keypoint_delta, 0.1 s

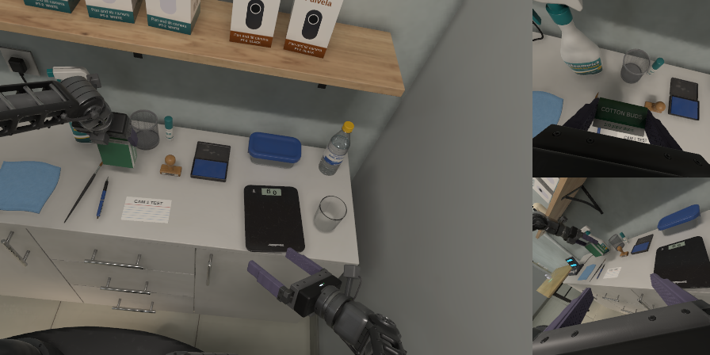R 141 754 321, -62 40 67, 78 40 48, 110. L -263 771 635, 2 91 42, 100 0 -5, 79. Camera 1750, 13 80 58, 99 -16 0

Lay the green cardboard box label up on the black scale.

R500500500500500500500500500 L512500495501497501511499507
